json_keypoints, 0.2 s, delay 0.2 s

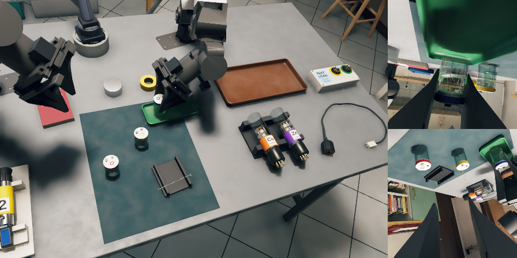R 328 -150 179, 36 59 -73, -80 59 8, 39. L 317 68 43, -5 -79 -61, 100 -8 1, 31. Camera 742 -189 649, -43 40 -81, 51 85 15
{"right": {"points": [284.9, -220.3, 266.0, 351.4, -167.4, 176.4, 304.4, -132.5, 181.3]}, "left": {"points": [323.1, 163.1, 116.2, 342.3, 66.2, 43.3, 291.0, 70.1, 42.8]}}

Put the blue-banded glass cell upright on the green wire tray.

{"left": {"points": [323.5, 161.0, 104.9, 340.9, 63.5, 32.9, 293.0, 67.3, 32.3]}}
